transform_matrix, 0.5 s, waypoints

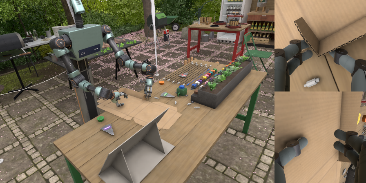R 494 -21 38, 1 75 -66, -1 66 75, 46, tips 0 -31 144, 12 32 147, -12 32 147. L 607 141 38, 7 -44 -90, -84 46 -29, 26, tips 0 22 146, 12 -21 147, -12 -21 147. Base. Camera 1465 -907 832, -59 65 -48, 76 64 -8
right matrix: -1.000 -0.007 0.008 0.494 0.001 0.659 0.752 -0.021 -0.010 0.752 -0.659 0.038; gripper: 0.046; thumb: 0.000 -0.031 0.144; index: 0.012 0.032 0.147; middle: -0.012 0.032 0.147
left matrix: -0.541 -0.838 0.072 0.607 -0.773 0.461 -0.436 0.141 0.332 -0.291 -0.897 0.038; gripper: 0.026; thumb: 0.000 0.022 0.146; index: 0.012 -0.021 0.147; middle: -0.012 -0.021 0.147
base: 0.000 0.000 0.000

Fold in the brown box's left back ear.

right matrix: -1.000 0.000 0.001 0.492 0.001 0.655 0.756 -0.020 -0.001 0.756 -0.655 0.029; gripper: 0.068; thumb: 0.000 -0.054 0.146
left matrix: -0.985 -0.168 0.030 0.588 -0.164 0.884 -0.438 0.138 0.047 -0.436 -0.899 0.036; gripper: 0.021; thumb: 0.000 0.020 0.146; index: 0.012 -0.023 0.147; middle: -0.012 -0.012 0.147
